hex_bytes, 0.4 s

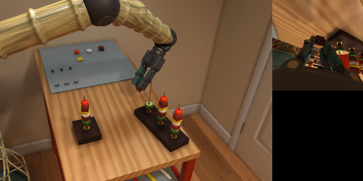R 52 706 1024, -47 76 -45, 70 0 -72, 26. Base. Camera 803, 3 59 81, 100 -5 0

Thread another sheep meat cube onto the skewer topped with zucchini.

65B885680839B8A87CCC8800800800
